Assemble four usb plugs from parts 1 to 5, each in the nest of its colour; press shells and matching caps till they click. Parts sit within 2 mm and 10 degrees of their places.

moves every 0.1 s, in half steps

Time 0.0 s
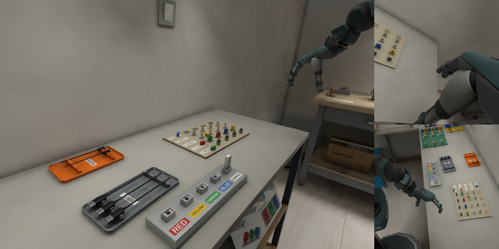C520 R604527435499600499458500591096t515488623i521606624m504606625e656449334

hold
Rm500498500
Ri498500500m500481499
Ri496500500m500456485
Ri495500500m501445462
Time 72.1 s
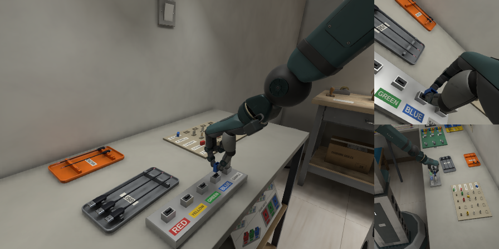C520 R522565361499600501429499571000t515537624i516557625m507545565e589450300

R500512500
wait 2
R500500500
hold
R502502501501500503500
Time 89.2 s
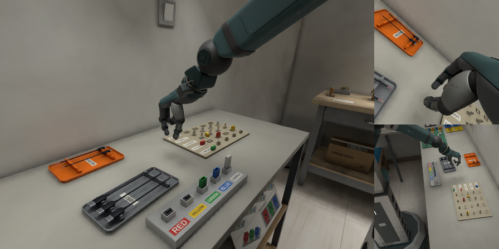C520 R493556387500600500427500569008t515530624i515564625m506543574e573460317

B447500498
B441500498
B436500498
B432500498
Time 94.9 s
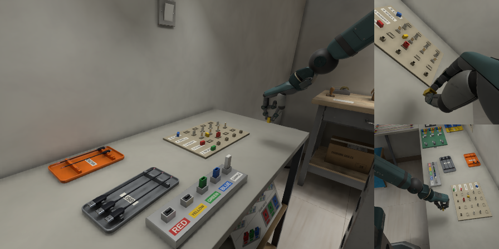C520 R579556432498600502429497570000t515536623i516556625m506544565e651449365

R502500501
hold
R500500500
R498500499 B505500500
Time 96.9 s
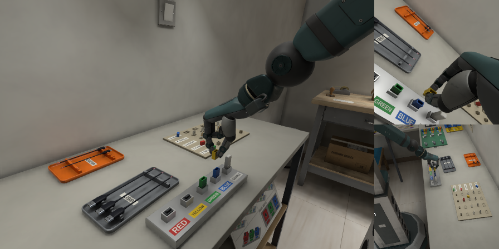C520 R520556361498600502427498568000t515536623i516556625m506544565e594449296

B552500503
B546500502
B538500502
B530500502
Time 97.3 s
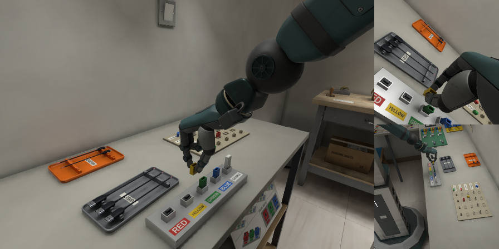C520 R506556343499600502426498568000t515536623i516556625m506544565e582449280

B521500501
B512500500
hold
hold
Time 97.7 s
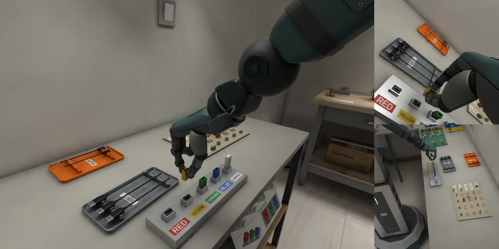C520 R503556339498600502426498567000t515536623i516556625m506544565e578449275

hold
hold
hold
R503518503498502499500 B500500500
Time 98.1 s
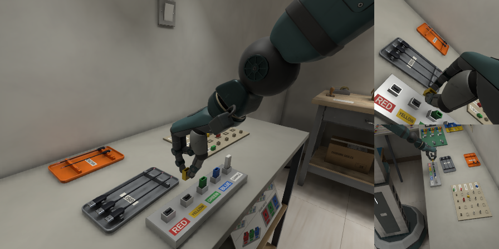C520 R503556340498600502426498568000t515536623i516556625m506544565e578449276

R505536506496506501500
R505540506
R505536504
R503528503500502500500
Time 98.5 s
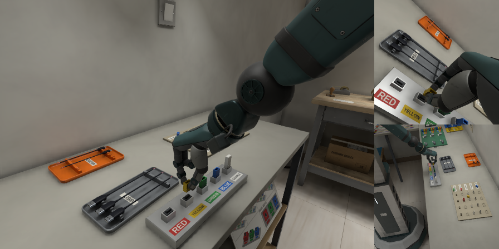C520 R504565340498600500428499570000t515536623i516556625m506544565e574450280

R501522503
R500512500
hold
R500500500
hold
Rt501505499m500501500
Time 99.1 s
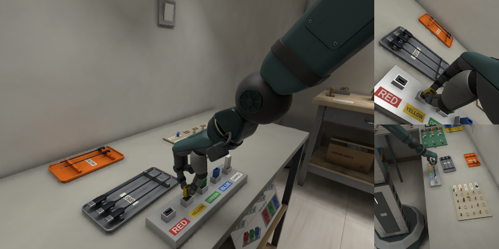C520 R504567341498600500429499570000t515536623i516556625m506544565e572451282

R500500500502498501500
R500502500504498501500
R500506500
R500508500502500501500
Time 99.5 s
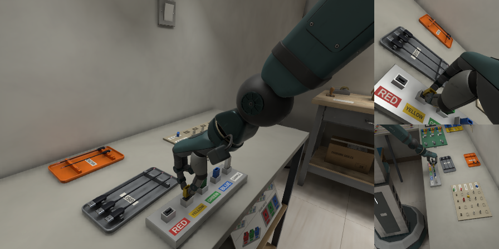C520 R504568341498600501428497569000t516536624i516556625m506545565e572451282

R500508500
R500506500
hold
hold
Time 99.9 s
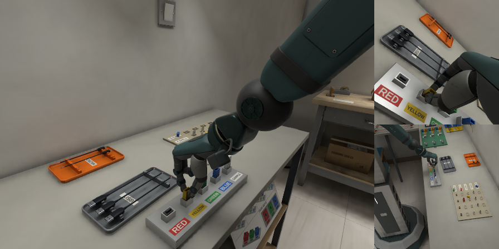C520 R504569341497600502428497569000t516536624i516556625m506545565e571451282

hold
Rt500502499i500498499
Rt499500500i500499500
Rt500498500i500502500
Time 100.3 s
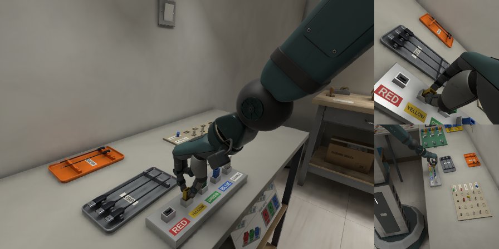C520 R504569341497600502428497569000t515535624i516557625m506545565e571451282

Rt500496500i499504500
Ri500504500
Ri499504500m500500501
Rt500498500i500504500m500498504
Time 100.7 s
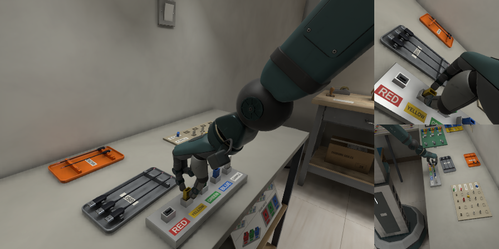C520 R504569341497600502428497569006t515532624i516561625m506545565e571451282

Rm500499503
R500488500t500498501m500498505
R500468500
R489450507500500500500m500499504
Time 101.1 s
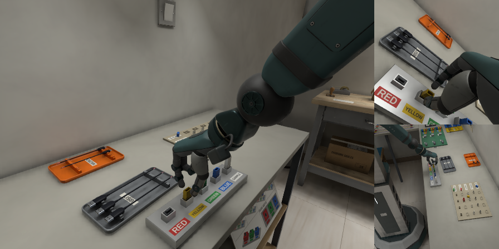C520 R504566341497600502428497569008t515530624i516564625m506542570e573450281

R469440524
R447452542499498497500
R427476559m500501502
R416496566499498497500
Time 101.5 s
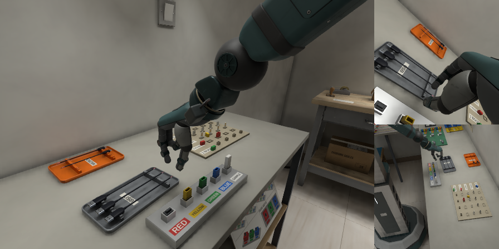C520 R494556349498600501427498569009t515529625i516564625m507542573e570452283

R414502567499496497500
R422500561
R436500551
R458500533
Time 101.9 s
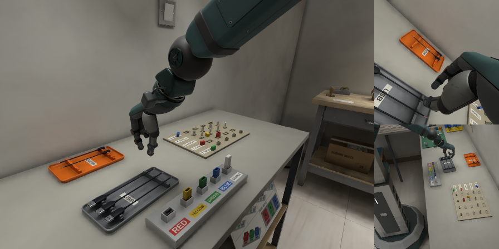C520 R477556362500600500426500567009t515529625i516564625m507543574e557459294

R481500513
hold
hold
R500500500
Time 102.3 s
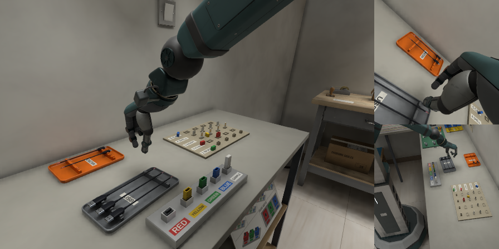C520 R475556364500600500426500567009t515529625i516564625m507543574e556461296

B498500500
B490500500
B479500499
B468500497
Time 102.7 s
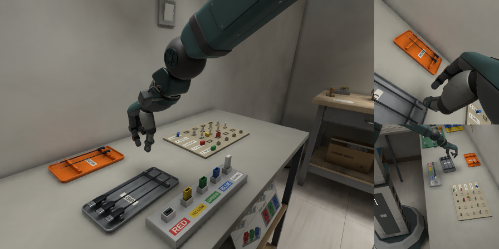C520 R477556367500600500426500567009t515529625i516564625m507543574e558461299

B458500496
B450500496
B443500495
B438500495
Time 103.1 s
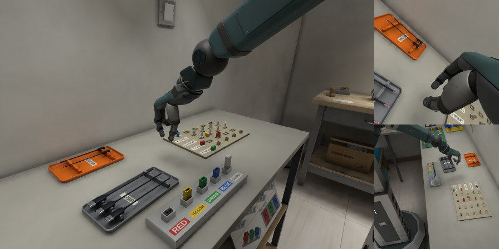C520 R491556385500600500427500568009t515529625i516564625m507543574e572461316

B435501495
B434501495
B433500496
B435500497
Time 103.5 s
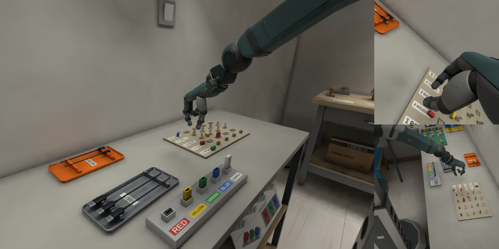C520 R511556409500600500428500569009t515529625i516564625m507543574e590461338

B440500496
B446500495
B453500496
B462500497
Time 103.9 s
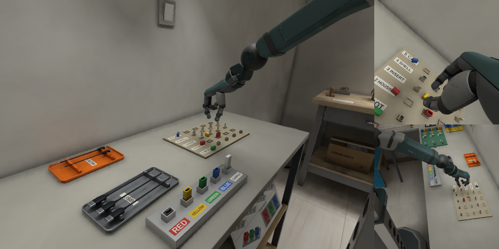C520 R527556429500600500429500570009t515529625i516564625m507543574e606461357

B473500498
B483500499
hold
hold
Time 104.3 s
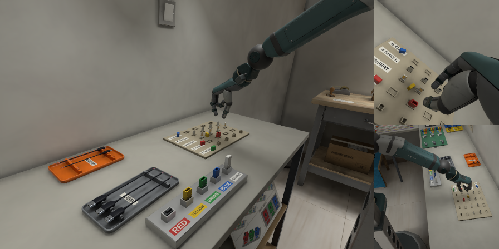C520 R533556436499600500429500570009t515529625i516564625m507543574e611461364

hold
hold
hold
hold
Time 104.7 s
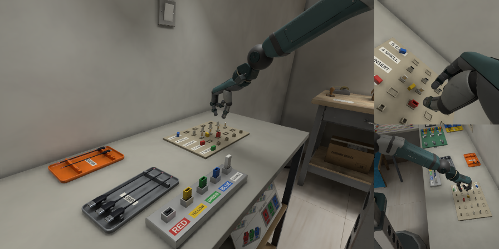C520 R533556435500600500429500570009t515529625i516564625m507543574e611461363

R500504500
R502524501
R503546503
R503556503
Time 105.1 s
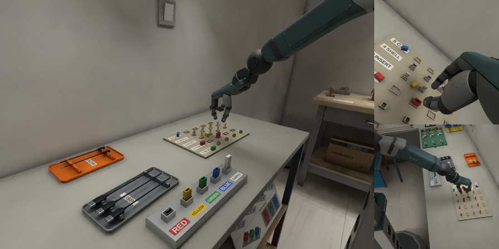C520 R533561435500600500429500570009t515529625i516564625m507543574e610462365

R505556504
R504548501
R502540501
R500530500500500500500
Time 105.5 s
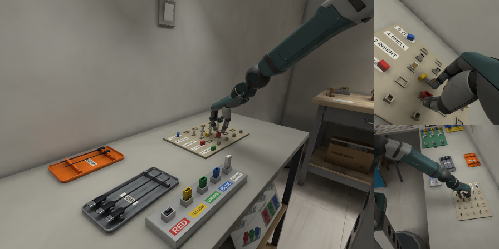C520 R534572436500600500429500570009t515529625i516564625m507543574e606466368

R500522500
R500510500
hold
R500500500
hold
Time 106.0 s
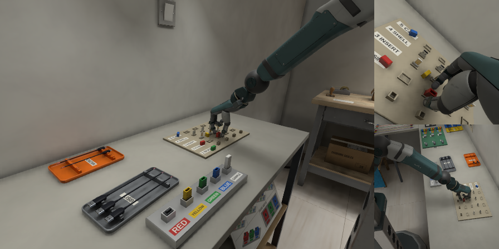C520 R534575436500600500429500570009t515529625i516564625m507543574e605467370

Rt500506500i499497501
hold
Rt500506499i500496500
Ri500496499
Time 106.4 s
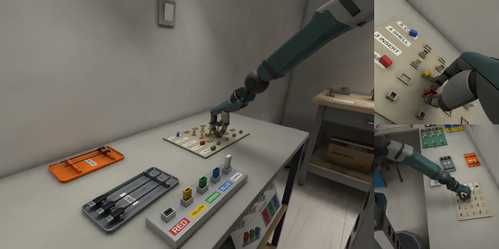C520 R534575436500600500429500570001t515536624i515560626m507543574e605467370

Rt500506498i501493498m500500498
Rt500501500i500498500m500501500
Rt501504499i501495499m500500498
Ri501495498m500500497
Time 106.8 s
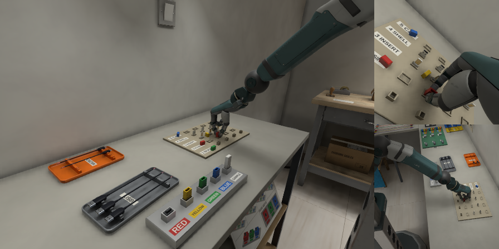C520 R534575436500600500429500570000t515537624i516558625m507544573e605467370

R500498500t501506498i501494498
R500494500m500500497
R500486500m500500497
R500464500m500500497
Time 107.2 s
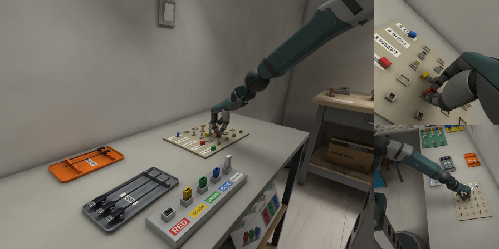C520 R534574436500600500429500570000t516537624i516557625m507544569e606466369

R503442497t500505499m500500497
R518426483
R536424465m500501498
R557448445499502502500
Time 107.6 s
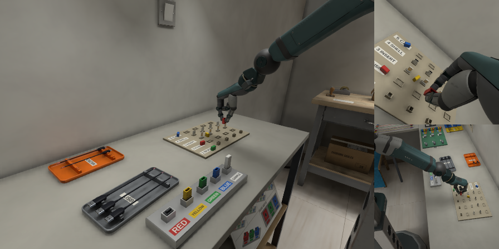C520 R539558431499600501429499571000t515537624i516557625m507544566e613459362

R571476428
R577494424502500501500
R574500425
R565502434500500500500
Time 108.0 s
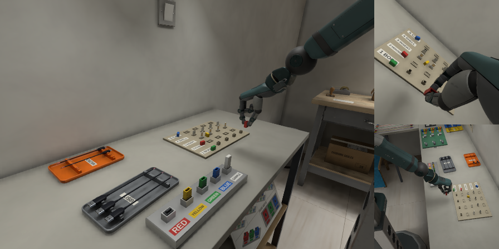C520 R553556416498600502429497571000t515537624i516557625m507545565e627451348

R549500451
R527500473
R509500490
R500502500
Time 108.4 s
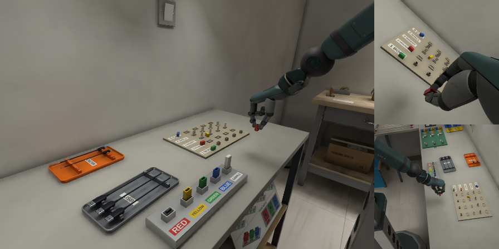C520 R560556409498600502430497571000t515537624i516557625m507545565e633449342

hold
hold
hold
B502500500
B509500500
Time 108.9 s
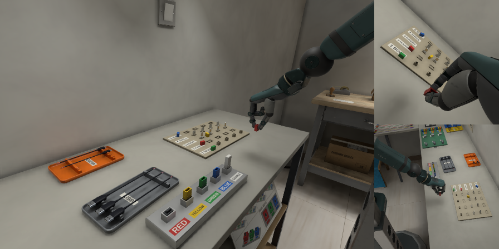C520 R560556410498600501430498571000t515537624i516557625m507545565e632449342

B520500501
B530500502
R499500497 B539500503
B547500504
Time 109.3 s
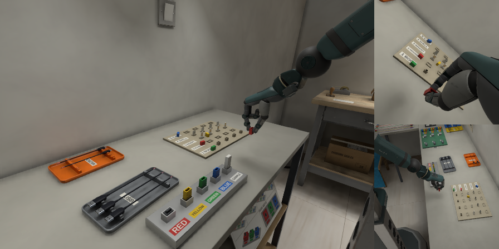C520 R553556402498600501429498571000t515537624i516557625m507545565e624449333

B555500504
B561500505
B565500505
B567500505
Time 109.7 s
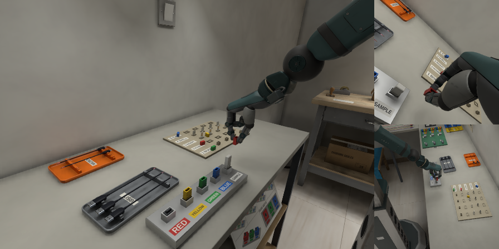C520 R534556379498600501428498570000t515537624i516557625m507545565e608449314

B568500504
B567501505
B565501505
B562500503
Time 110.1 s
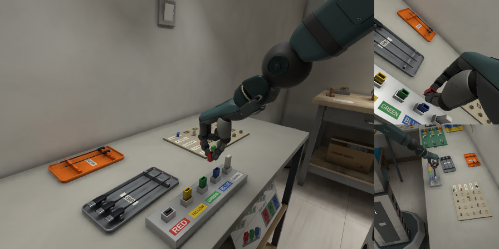C520 R515556355498600501427498569000t515537624i516557625m507545565e590449291

B556500501
B549500503
B541500503
B532500502
